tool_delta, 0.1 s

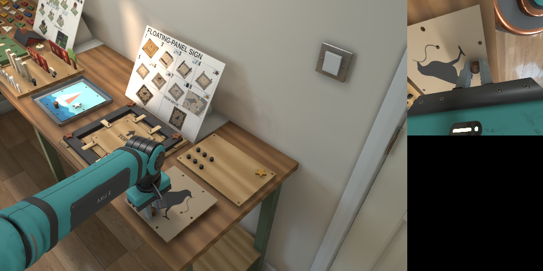R -139 802 578, 0 100 0, -71 0 -70, 19. Base. Camera 1642, 0 67 75, 100 0 0

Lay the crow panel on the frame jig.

R500500491500500500481 B500500500
